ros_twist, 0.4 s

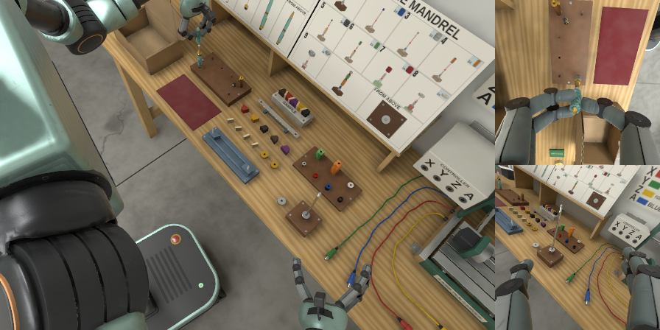R 409 -351 194, 75 55 -36, 66 -65 38, 126, tips 0 -75 146, 12 74 147, -12 74 147. L 510 423 166, 0 0 -100, -99 -15 0, 5, tips 0 12 129, 12 -10 131, -12 -9 131. Base. Camera 170 -336 927, 27 35 -90, 84 -54 4

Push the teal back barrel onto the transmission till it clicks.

right_twist: {linear: {x: 0.000, y: 0.000, z: 0.000}, angular: {x: 0.00, y: 0.00, z: 0.00}}
right_gripper: {position: 0.126}
right_thumb: {thumb_x: 0.000, thumb_y: 0.000, thumb_z: 0.000}
right_index: {index_x: 0.000, index_y: 0.000, index_z: 0.000}
right_middle: {middle_x: 0.000, middle_y: 0.000, middle_z: 0.000}
left_twist: {linear: {x: -0.001, y: 0.003, z: -0.048}, angular: {x: 0.00, y: -0.06, z: 0.00}}
left_gripper: {position: 0.001}
left_thumb: {thumb_x: 0.000, thumb_y: 0.000, thumb_z: 0.000}
left_index: {index_x: 0.000, index_y: 0.000, index_z: 0.000}
left_middle: {middle_x: 0.000, middle_y: 0.000, middle_z: 0.000}
cmd_vel: {linear: {x: 0.000, y: 0.000}, angular: {z: 0.000}}
